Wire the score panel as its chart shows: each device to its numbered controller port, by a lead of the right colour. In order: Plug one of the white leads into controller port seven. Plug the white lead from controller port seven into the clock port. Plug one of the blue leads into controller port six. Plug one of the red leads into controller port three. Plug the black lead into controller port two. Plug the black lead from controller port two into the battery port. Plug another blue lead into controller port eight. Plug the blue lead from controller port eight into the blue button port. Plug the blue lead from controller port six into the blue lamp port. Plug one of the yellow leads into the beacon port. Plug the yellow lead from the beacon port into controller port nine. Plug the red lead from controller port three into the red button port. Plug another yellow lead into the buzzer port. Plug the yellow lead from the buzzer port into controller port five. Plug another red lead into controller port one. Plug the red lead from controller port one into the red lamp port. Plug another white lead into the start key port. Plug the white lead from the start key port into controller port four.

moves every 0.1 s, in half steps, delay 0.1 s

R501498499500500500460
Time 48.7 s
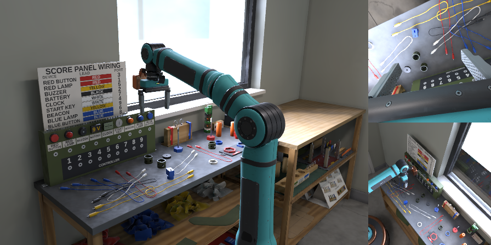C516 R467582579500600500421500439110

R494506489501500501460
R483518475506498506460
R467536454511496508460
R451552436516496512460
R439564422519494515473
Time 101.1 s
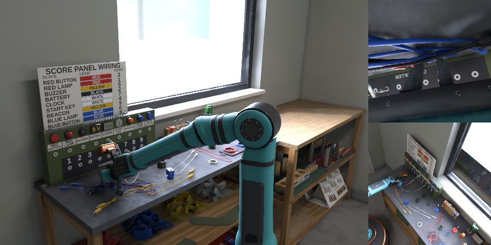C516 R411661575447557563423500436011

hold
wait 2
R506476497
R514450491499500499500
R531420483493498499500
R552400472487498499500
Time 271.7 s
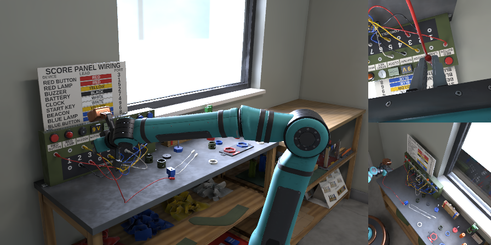C516 R414614539438550560430500428011

R450636543504500507500
R440624556506500508500
R426602573509500508500
R412578588510500510500
R404556599511500511500
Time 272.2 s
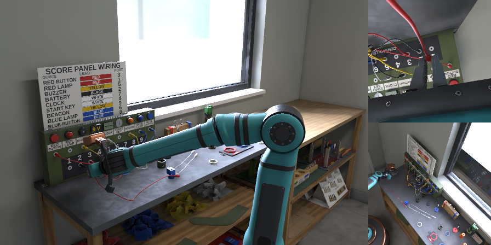C516 R404639548436545562430499428011

R398542602513500513500
R404528599511500511500
R411516589
R432506570
R453500549
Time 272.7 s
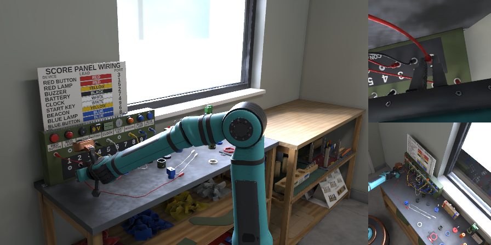C516 R384649567433537565430500428011

R472498529
R487496513
R496496504501500501500
hold
hold
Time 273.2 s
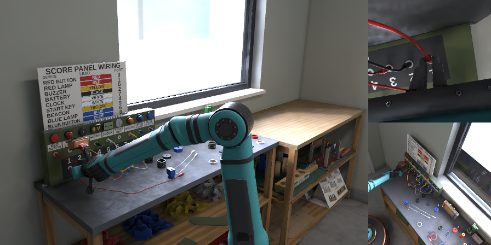C516 R379649572433536565430500428011

hold
R496498507
R490498516
R486498520
R486496520
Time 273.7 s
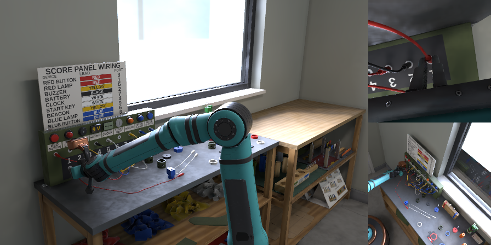C516 R377649574433536565430500428011

R490482513
R496470507500500503500
R499470504
R499474504
R496490507
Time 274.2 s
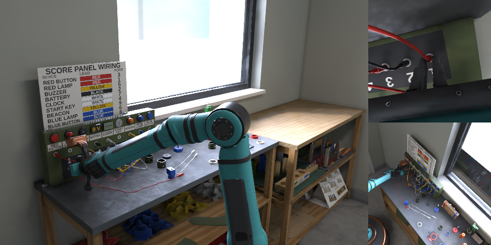C516 R376647575433536565430500428011

R492498511
R489502514
R486500514
R486500514
R490500510
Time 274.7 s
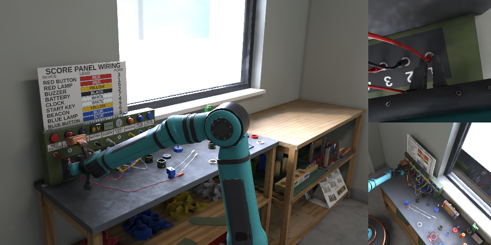C516 R375646576433535565430499428011

R499498504
R503498500
R504498499
hold
hold
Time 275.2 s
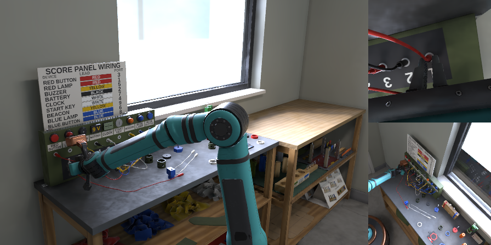C516 R375647577433535565430499428011

hold
R503498500500500500514
hold
hold
hold
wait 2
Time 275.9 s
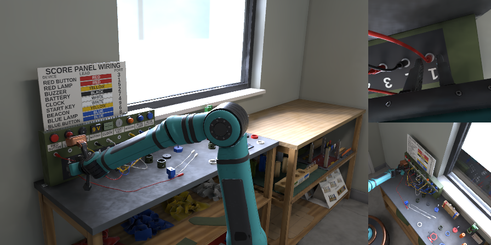C516 R375647576433535565430499428025

hold
hold
R503496500
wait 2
R521494484499500499500
R543490464496502496500
R573480437491506492500
R598472416489510489500
R613466406484518485500
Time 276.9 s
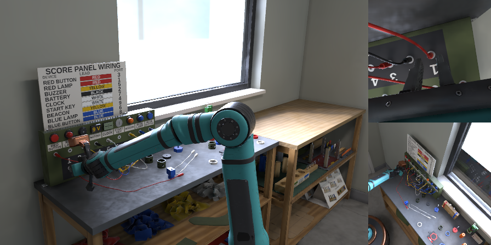C516 R381646571434538565429499429025

R626464408481526482493
R630464423477534481500
R633468440473540479500
R634472460471544481500
R633476475470546482500
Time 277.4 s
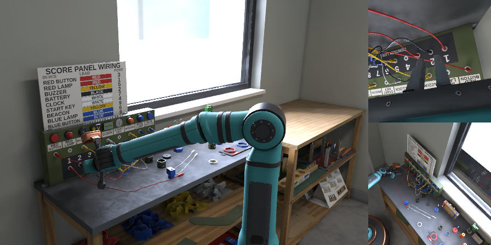C516 R404639557451552570417499443018

R631478488473548485500
R630480498472550486500
R626484508473550488500
R623486517473550491500
R619488524472550492500
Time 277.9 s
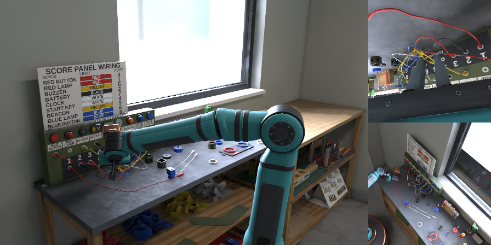C516 R427636555478568570404499471018

R618488531472552495500
R617488538473552496500
R614490544472552498500
R610492551473550499500
R605494552475550500500
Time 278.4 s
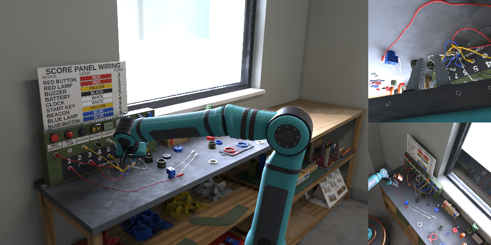C516 R449634561500580560400499502018

R600494555476548502500
R596496557477546503500
R591496558479544505500
R587498557480544506500
R584500557480542506500
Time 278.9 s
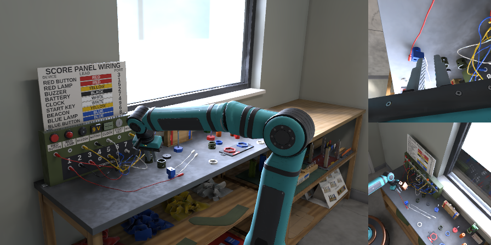C516 R468634572514589543406499534018

R583502555480542509500
R580504555480540509500
R579506554482540510500
R576510551482540510500
R573518551483540512500
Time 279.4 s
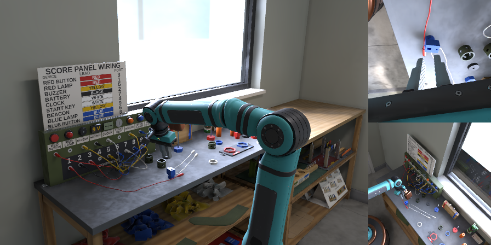C516 R482635582517595526418499557018

R570538551485540513500
R563558550485540513500
R549582542486536512500
R533594529490528510500
R519586515494518506500
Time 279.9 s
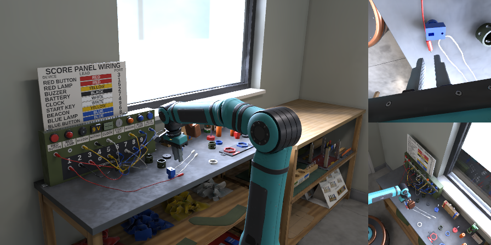C516 R492644591515598513433500574018

R509566506497510503500
R504540501
hold
hold
hold
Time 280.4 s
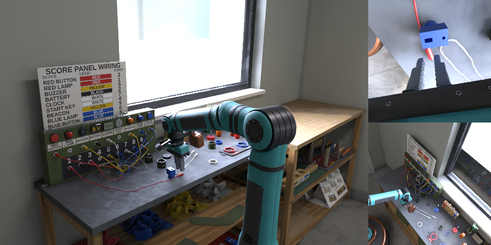C516 R494655592513599511437500578018

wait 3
R500498497
hold
hold
R499516496
R499534496
R499544496
R500540497
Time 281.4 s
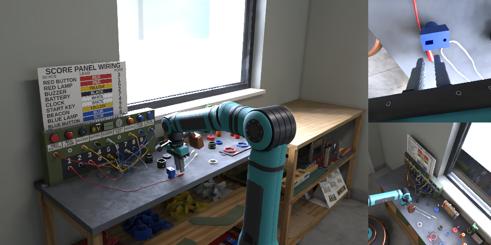C516 R494657592513599511437500578018

R500526497
R501514499
hold
R501500499501500501482
hold
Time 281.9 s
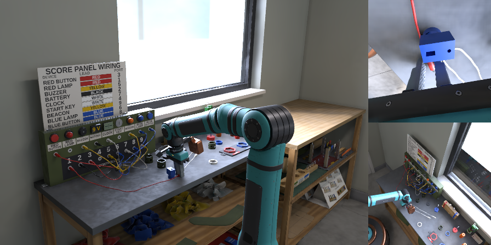C516 R494663592513599511437500578018

hold
R501498499500500500500
hold
hold
R508496494500492500500
R517492491500482500500
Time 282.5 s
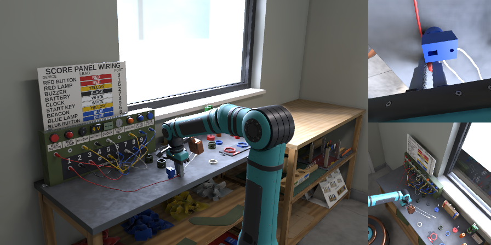C516 R494663592513599511437500578011

R525490488500468500500
R531490488500458500500
R534492488500450500500
R534496491500446500500
R531500494503448500500
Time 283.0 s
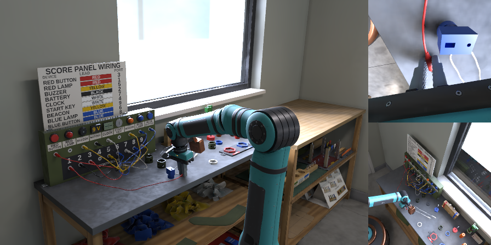C516 R498662590510599513421500562011

R528504494503454500500
R521504495503466500500
R514504497500476500510
R508502497500486500500
hold
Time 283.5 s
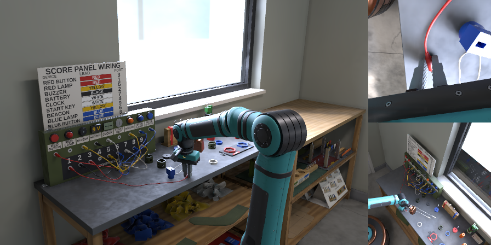C516 R503662589507598516408500540020

R503498497500496500500
hold
R503496500507500498500
R503496500514500494500
R503494500527500490500
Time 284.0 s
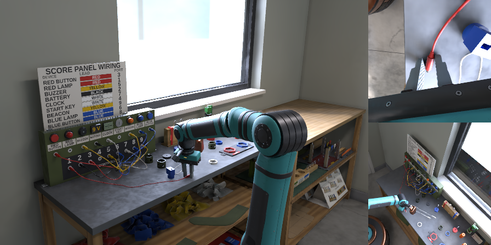C516 R503663589506598516407500538021

R501492501537500485500
R501492501542500482500
R501492501546500481500
R501492501546500481500
R500494500548500482500
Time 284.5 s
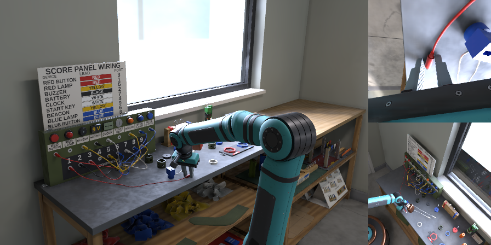C516 R503662590516591539407500538021

R500494500548500482500
R500496497548500482500
R499496499544498484500
R497498497539498485500
R497498497530498490500
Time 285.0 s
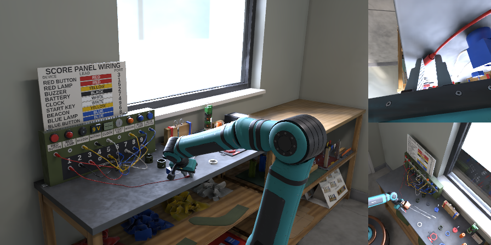C516 R503661590526573564407500538021

R500498497521500493500
R501498499513500496500
hold
hold
hold
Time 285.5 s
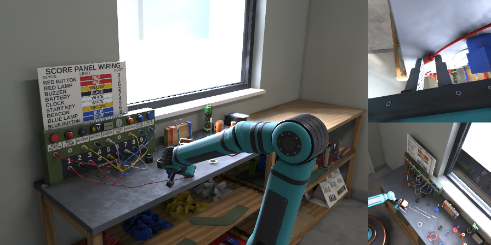C516 R503661590529563572407499538021

hold
hold
hold
R501500499
hold
hold
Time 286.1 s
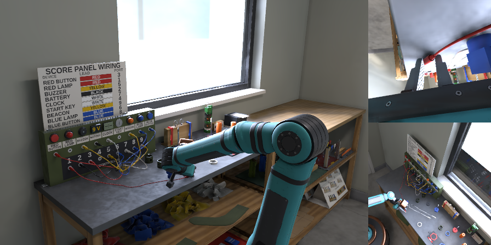C516 R503661590529563572407499538021

hold
hold
R501498499500500500490
R501498499500500500490
R501498499500500500491
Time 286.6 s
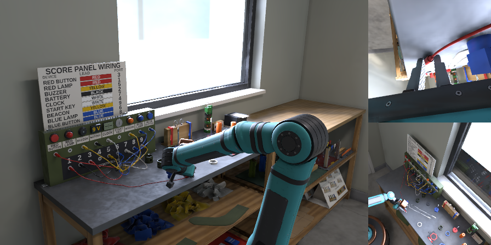C516 R503661590529563572407500538012

R501498499500500500494
R501498499500500500495
R501498499500500500495
R501498499500500500495
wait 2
R496478490
R488454480500496500500
R471422461500490500500
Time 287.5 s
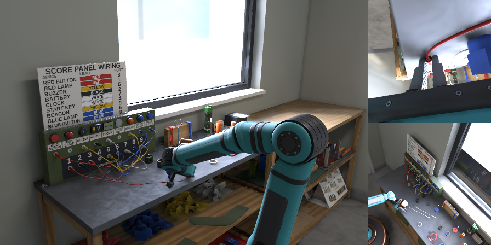C516 R503660589529563572407500538010

R452400446500480500500
R431394433500468500500
R414400428500458500500
R400412428500452500500
R389426431501448501500
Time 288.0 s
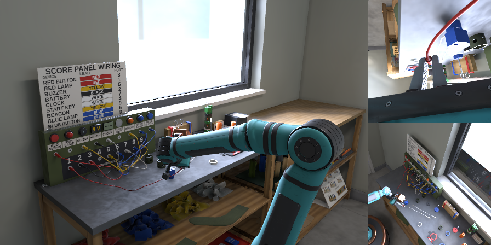C516 R494645581520563575403500525010

R380438437500446503500
R373448441500444503500
R366456445499444501500
R361460448499444501500
R352466454499444501500
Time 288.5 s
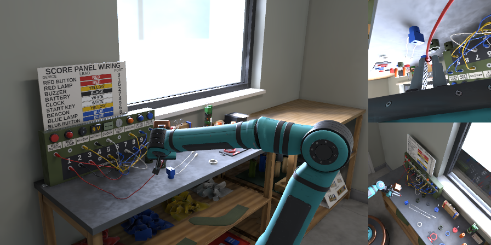C516 R470633568492563577401500489010

R345468459500446503500
R340474464500448503500
R337478470501452501500
R336484477501456501500
R334486481501460501500
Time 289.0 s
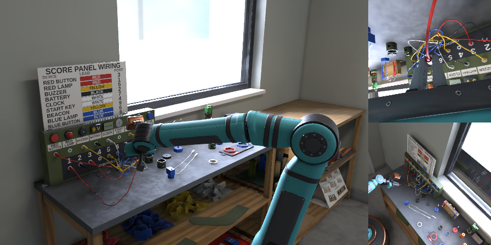C516 R441628561467563570409500458010

R334490487500464503500
R336492494499466501500
R337496501499468501500
R339498511499468501500
R345502531500472503500
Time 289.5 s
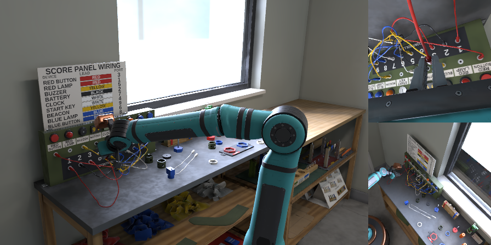C516 R414626560454563562420500440010

R354504550501476501500
R372506566501482501500
R391506572
R420504562
R446500548
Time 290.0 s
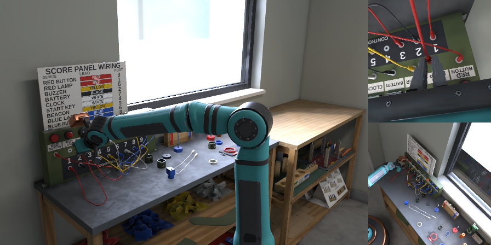C516 R386627569445564554430500429010

R471498527
R486496514
hold
hold
hold
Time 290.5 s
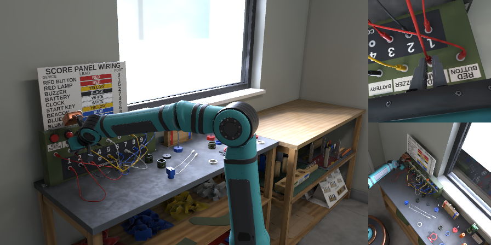C516 R380628574444563554430500428010

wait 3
R503496500
R504494499
hold
hold
R497496509
R490498516
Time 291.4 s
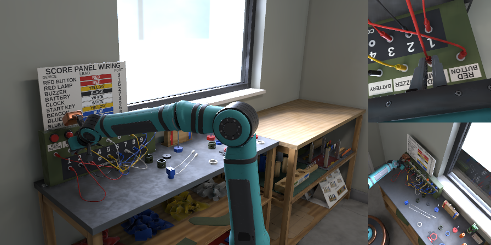C516 R380627574445563554430500428010

R485498521
R482496521
R482494521
R483496520
R485496519
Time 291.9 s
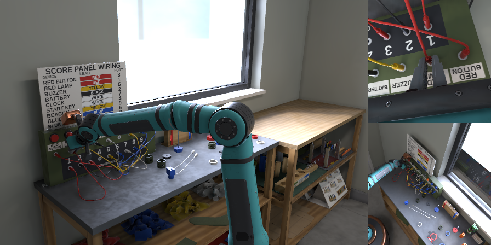C516 R378627577445564554430500428010

R488498516
R496498507
R503498500
hold
hold
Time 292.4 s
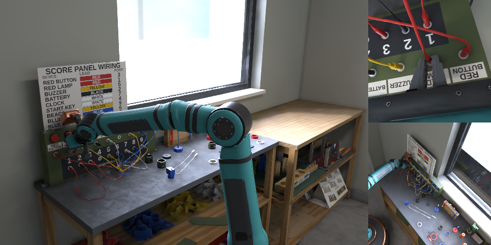C516 R377627578445563554430500428010

R504496501
hold
hold
R504496501500500500515
hold
hold
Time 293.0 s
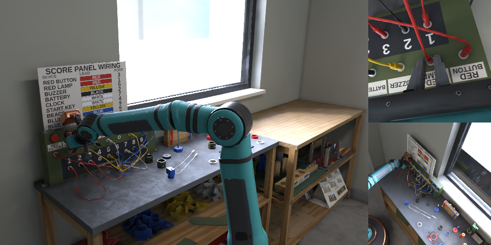C516 R377627578444563554430500428025

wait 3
R520490486
R541480473500504503500
R577470458500510503500
R611464452500518503500
R637466460501528501500
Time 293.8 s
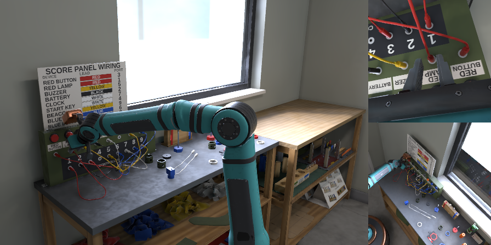C516 R381626575445563555429500429025

R651472476501536501500
R654482508503540500500
R653492537503540500500
R649500564503538500500
R644504581500536500500
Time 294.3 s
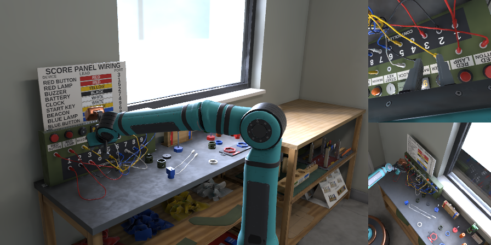C516 R407621572456562566416499445025

R639508593500534500500
R633508598500532500500
R629512603503530500500
R625512607503530500500
R623512608503530500500
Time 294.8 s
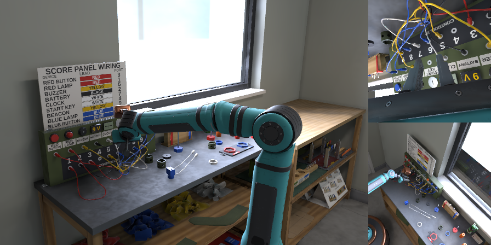C516 R434623590472561574406499465025

R620514611501528499500
R618514611501528499500
R616514613501526499500
R616516613503528500500
R616518613503528500500
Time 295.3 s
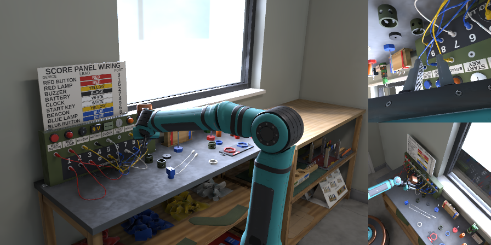C516 R454626608484561578402499480025

R615520614503528500500
R615524614503528497500
R615528614503530497500
R616532613503532497500
R616538610503534500500
